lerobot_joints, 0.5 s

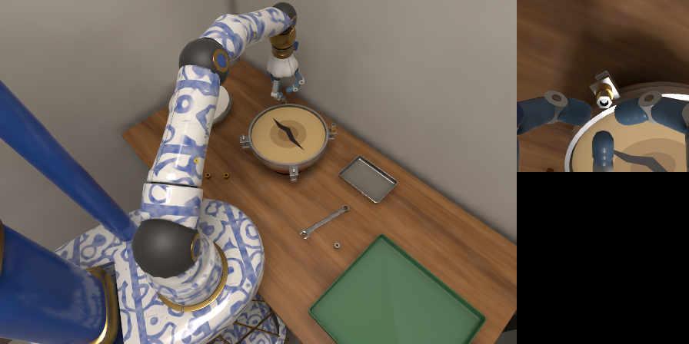R joints -61 63 -30 53 29 71 112, 470 466 923, -1 0 -100, 23 -97 0, 22, tips 0 -19 133, 17 10 133, -16 9 133. Torso joints 568. Base. Camera 172 -254 1642, 14 54 -83, 93 -35 -7
{"j1.pos": -61.3, "j2.pos": 62.9, "j3.pos": -30.2, "j4.pos": 52.9, "j5.pos": 28.6, "j6.pos": 70.7, "j7.pos": 112.5, "grip.pos": 15, "thumb_x.pos": 0.0, "thumb_y.pos": -19.0, "thumb_z.pos": 132.7, "index_x.pos": 16.5, "index_y.pos": 9.6, "index_z.pos": 132.7, "middle_x.pos": -16.1, "middle_y.pos": 9.5, "middle_z.pos": 132.5, "t1.pos": 567.9, "forward.pos": 0.0, "left.pos": 0.0, "turn_left.pos": 0.0}

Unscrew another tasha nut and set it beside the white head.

{"j1.pos": -60.8, "j2.pos": 65.3, "j3.pos": -29.5, "j4.pos": 53.0, "j5.pos": 29.1, "j6.pos": 68.1, "j7.pos": 112.6, "grip.pos": 6, "thumb_x.pos": 0.0, "thumb_y.pos": -11.2, "thumb_z.pos": 132.8, "index_x.pos": 9.6, "index_y.pos": 5.3, "index_z.pos": 132.9, "middle_x.pos": -10.6, "middle_y.pos": 5.5, "middle_z.pos": 132.6, "t1.pos": 568.0, "forward.pos": 0.0, "left.pos": 0.0, "turn_left.pos": 0.0}
